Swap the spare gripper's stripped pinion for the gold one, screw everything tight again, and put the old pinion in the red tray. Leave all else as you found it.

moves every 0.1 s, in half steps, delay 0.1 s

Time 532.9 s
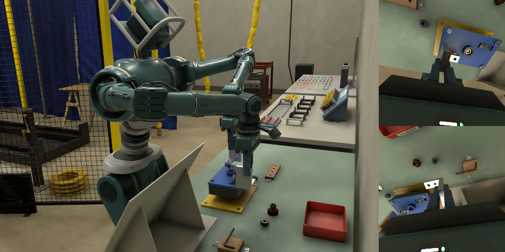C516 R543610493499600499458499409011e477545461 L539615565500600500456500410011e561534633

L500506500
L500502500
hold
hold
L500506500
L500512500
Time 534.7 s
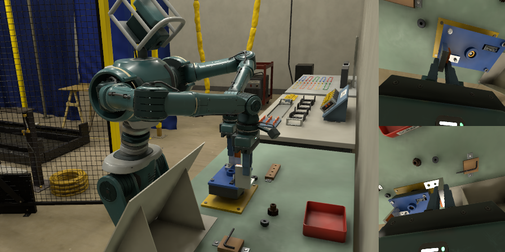C516 R542611496499600499458499409011e477545461 L539621565500600500456500410021e562538631

R476508600
R477508592
R483506572 L500494500e499488503
R490502540 L500468500
R498500514 L505442502
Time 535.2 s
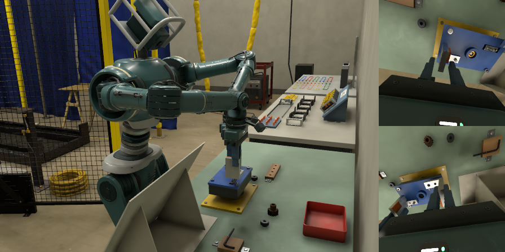C516 R537613519499600499458499409011e486545467 L539620565500600500456500410035e562537631

L538446520
L573470539498498501505
R500500500 L596496550
L596518550500498500500e494514558
L570556536e500526529
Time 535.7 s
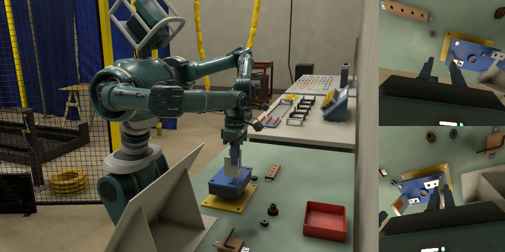C516 R537613520499600499458499409011e486545467 L550610570500600499456499410040e560534644

L542592520e508546503
L519614509e511554486
L505614502e511554475
L499600498e508552474
L499580498e506542480
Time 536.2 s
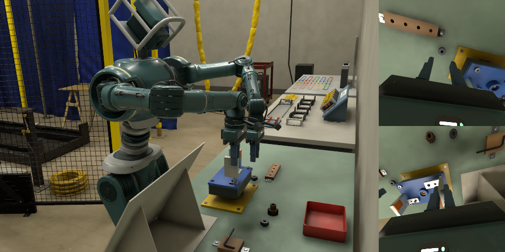C516 R537613520499600499458499409011e486545467 L564635578499600500457500410040e562546645

L500546500e502522490
R500498500
hold
hold
hold
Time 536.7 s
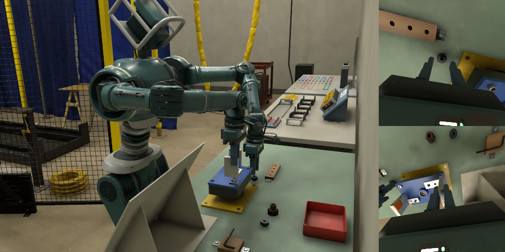C516 R537613520499600499458499409011e486545467 L564646578500600500457500410040e563551642

L500500500500498500500
R493500503 L500510500
R478502510 L502528499
R476506509 L502536499
R486508504 L500534500
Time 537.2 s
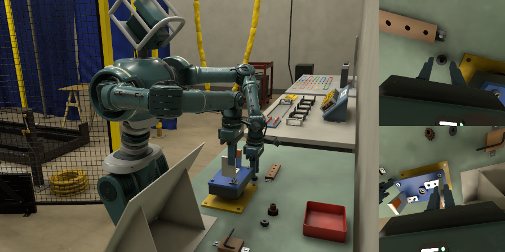C516 R534613522499600499458499409011e486545467 L564649577500600500457500409040e563553641

R496506502 L500524500
hold
hold
L500498500500500500460
hold
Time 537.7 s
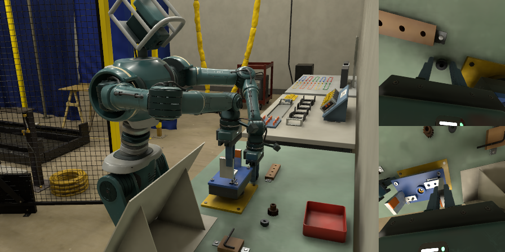C516 R533614522499600499458499409011e485546466 L564653577500600500457500409040e563556640

L500500500
hold
hold
hold
R500500500500502500500 L498470501
R501504502 L498438501e499462518
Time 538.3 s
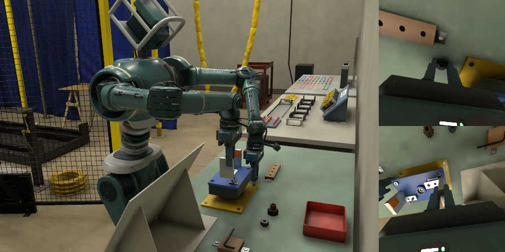C516 R533614522499600499458499409011e485546466 L564653577500600500458500409025e563556640

R499508503 L500410500e497448521
R500508500 L500396500e494442525
R500504500 L500388500e491442528
R500500500 L499388503501498502500e489446525
L500394509501484502500e486448531
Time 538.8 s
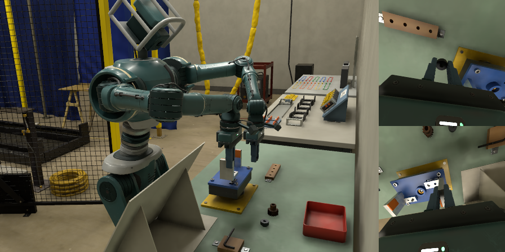C516 R533616522499600499457499410011e486547467 L564629577500600500458500409025e561543646

L503406516500464500500
L507440530500438500500
L510476540501416502500
L510496546501408502500e485496540
L511500543500408500500e485498538
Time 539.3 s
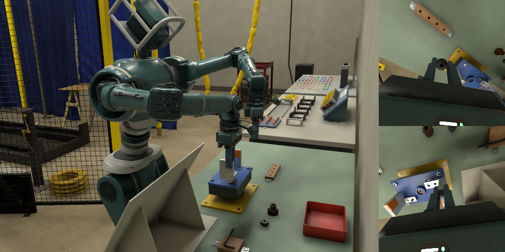C516 R533616522499600499457499410011e486547467 L565609584500600500501500400025e557534656

L509500538500420500500e485498534
L505500531500436500500
L503500516500464500500
L503500505500488500500
hold
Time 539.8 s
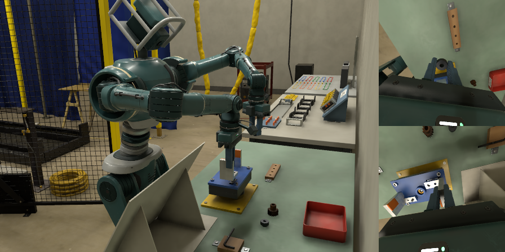C516 R533616522499600499457499410011e486547467 L567609593500600499561500421025e554534664

hold
R500506500
R500512500
R500516500
R500514500
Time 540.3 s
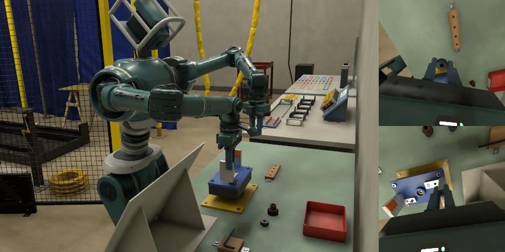C516 R533618522499600499457499410011e486547467 L568609593500600499561500421025e554534664

R500514500
R499512498
hold
hold
hold
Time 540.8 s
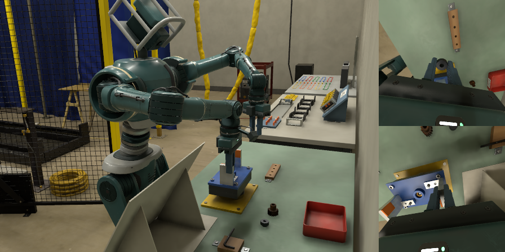C516 R533620522499600499457499410011e486549467 L568609593500600499561500421025e554534664

R500502500
R500504500
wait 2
Re504480505
R499504503e510452513
Re514438520
Re514432526
R498506501e514434531
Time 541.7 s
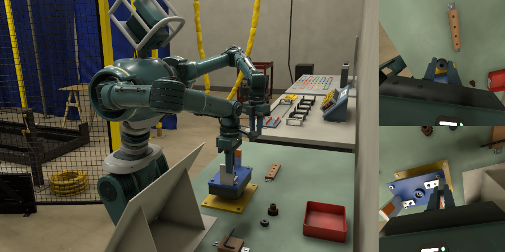C516 R533620522499600499457499410011e487541469 L568609593500600499561500421025e554534664

Re514436535
Re515436542
Re515438546
Re511456537
hold
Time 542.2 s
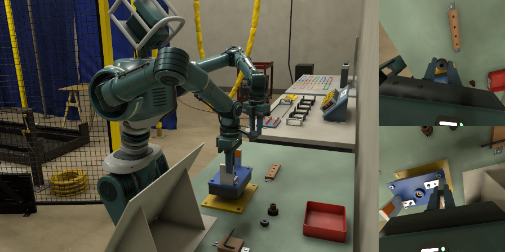C516 R533620522500600500457499410011e490523478 L568609593500600499561500421025e554534664

hold
hold
hold
R498510501499498503524
R496514500e505516496 L496500495
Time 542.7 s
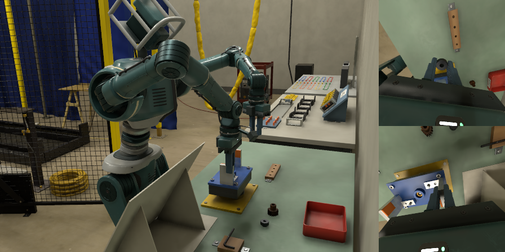C516 R533620522500600499457499410012e491520480 L568609593500600499561500421025e554534664

L477500473
R500496500 L453500447
R500468500e485492487 L434500425
R504444494 L424500412
R527446468 L418500408e519482394
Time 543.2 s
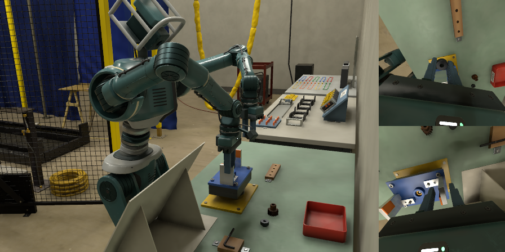C516 R533617522499600499458499409035e490521479 L557609580500600499561500421025e557532655

R549464440500500500505 L418502408500498500500e511484387
R564484419 L423510410e505496383
R569500411 L431522418e499504394
R569510411 L457546450
R566524419500498500500 L486564484
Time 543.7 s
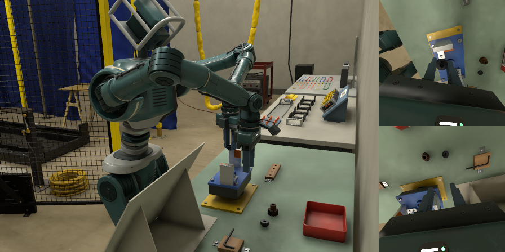C516 R547611503498600500458499409040e487524474 L536613556500600500562500421025e560530625

R550556441e522566494 L503548501
R529592467e523574498
R510610484
R503612496
R501600502
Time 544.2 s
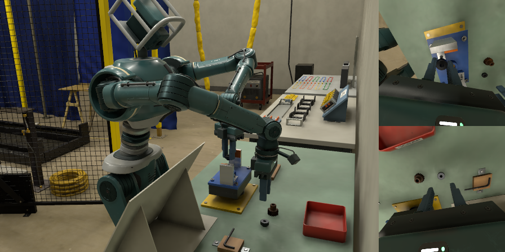C516 R556632491497600500459499409040e492541474 L535621556500600499562500422025e561535620

R501578502499500498500e508558503 L500500500
R501544502e501536502
Re500512500
hold
R498500501
